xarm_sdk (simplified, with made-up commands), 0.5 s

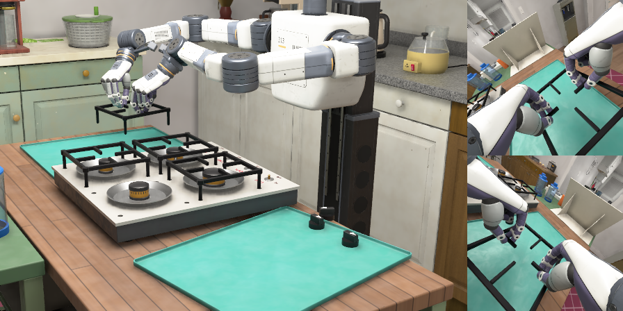R 534 -351 117, -4 17 -98, 90 43 4, 0, tips 17 38 124, 21 55 125, 7 51 124, -10 41 57, -21 40 52. L 514 -236 117, 3 -18 -98, -100 6 -5, 1, tips 16 -37 124, 24 -55 126, 6 -51 124, -10 -41 57, -22 -41 52. Base. Camera 1373 1685 628, -50 -81 -30, -85 52 1
right.set_servo_cartesian([533.6, -351.5, 117.3, 177.6, -9.8, 115.9])
right.set_gripper_position(1)
right.move_thumb(17.2, 37.9, 123.7)
right.move_index(21.5, 55.1, 124.5)
right.move_middle(6.8, 51.0, 123.7)
right.move_ring(-9.6, 41.0, 57.1)
right.move_little(-21.2, 40.0, 52.1)
left.set_servo_cartesian([513.7, -236.1, 116.8, -177.3, -10.3, -94.0])
left.set_gripper_position(5)
left.move_thumb(16.1, -37.4, 124.0)
left.move_index(24.2, -54.9, 126.0)
left.move_middle(5.9, -51.0, 123.9)
left.move_ring(-10.1, -41.3, 57.0)
left.move_little(-21.5, -41.2, 51.8)
base.move(0.0, 0.0, 0.0)

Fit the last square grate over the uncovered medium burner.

right.set_servo_cartesian([532.9, -349.6, 194.3, 177.5, -9.9, 116.1])
right.set_gripper_position(0)
right.move_thumb(17.4, 72.4, 104.9)
right.move_index(19.7, 38.3, 117.3)
right.move_middle(4.9, 38.1, 115.5)
right.move_ring(-10.4, 41.7, 56.5)
right.move_little(-21.1, 40.8, 51.6)
left.set_servo_cartesian([512.7, -236.2, 193.5, -177.4, -10.3, -94.4])
left.set_gripper_position(0)
left.move_thumb(18.1, -73.5, 105.0)
left.move_index(18.7, -33.3, 115.8)
left.move_middle(5.0, -37.1, 115.0)
left.move_ring(-10.4, -41.5, 56.8)
left.move_little(-21.1, -41.2, 51.6)
base.move(0.0, -0.1, 0.0)
